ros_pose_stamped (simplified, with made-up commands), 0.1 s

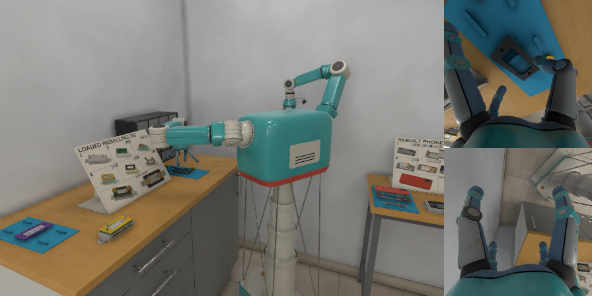R 318 -344 263, 0 0 -100, 0 100 0, 126, tips 0 -73 123, 72 0 123, 0 72 123, -72 0 123. L 455 338 68, -1 1 -100, 64 -77 -1, 68, tips 0 41 123, 96 0 108, 0 -40 123, -96 0 109. Base. Camera -908 914 536, 82 -51 -26, -53 -85 -2
right_pose: {position: {x: 0.3185, y: -0.3440, z: 0.2627}, orientation: {x: 0.000, y: -1.000, z: 0.000, w: 0.000}}
right_gripper: {position: 0.1261}
right_thumb: {thumb_x: 0.0000, thumb_y: -0.0726, thumb_z: 0.1232}
right_index: {index_x: 0.0724, index_y: 0.0000, index_z: 0.1233}
right_middle: {middle_x: 0.0000, middle_y: 0.0724, middle_z: 0.1233}
right_ring: {ring_x: -0.0724, ring_y: 0.0000, ring_z: 0.1233}
left_pose: {position: {x: 0.4555, y: 0.3383, z: 0.0681}, orientation: {x: -0.940, y: -0.340, z: 0.004, w: 0.004}}
left_gripper: {position: 0.0676}
left_thumb: {thumb_x: 0.0000, thumb_y: 0.0406, thumb_z: 0.1231}
left_index: {index_x: 0.0962, index_y: 0.0000, index_z: 0.1084}
left_middle: {middle_x: 0.0000, middle_y: -0.0404, middle_z: 0.1228}
left_ring: {ring_x: -0.0961, ring_y: 0.0000, ring_z: 0.1087}
base: {forward: 0.0000, left: 0.0000, turn_left: 0.000}

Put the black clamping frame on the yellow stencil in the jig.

right_pose: {position: {x: 0.3182, y: -0.3440, z: 0.2627}, orientation: {x: 0.000, y: -1.000, z: 0.000, w: 0.000}}
right_index: {index_x: 0.0723, index_y: 0.0000, index_z: 0.1233}
left_pose: {position: {x: 0.4574, y: 0.3399, z: 0.0664}, orientation: {x: -0.940, y: -0.341, z: 0.002, w: 0.004}}
left_gripper: {position: 0.0683}
left_thumb: {thumb_x: 0.0000, thumb_y: 0.0411, thumb_z: 0.1231}
left_index: {index_x: 0.0962, index_y: 0.0000, index_z: 0.1080}
left_middle: {middle_x: 0.0000, middle_y: -0.0407, middle_z: 0.1228}
left_ring: {ring_x: -0.0955, ring_y: 0.0000, ring_z: 0.1092}
